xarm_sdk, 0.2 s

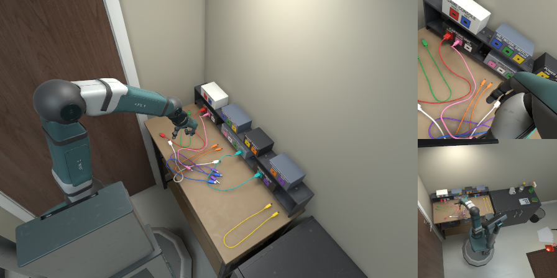R 209 -411 208, 17 26 -95, -4 -96 -27, 48, tips 15 3 125, 15 89 126, 6 44 75. Base. Camera -416 -143 977, 55 -35 -76, -51 -86 3
arm.set_servo_cartesian([209.3, -410.8, 208.4, -164.0, -8.7, -5.0])
arm.set_gripper_position(429)
arm.move_thumb(15.5, 2.9, 124.9)
arm.move_index(15.4, 88.9, 125.6)
arm.move_middle(6.5, 43.7, 74.7)
base.move(0.0, 0.0, 0.0)

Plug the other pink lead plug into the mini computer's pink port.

arm.set_servo_cartesian([193.6, -406.1, 185.8, -171.0, -4.3, 7.4])
arm.set_gripper_position(320)
arm.move_thumb(15.5, 12.7, 124.4)
arm.move_index(15.4, 78.6, 125.1)
arm.move_middle(6.6, 43.8, 74.7)
base.move(-0.1, 0.0, 0.0)
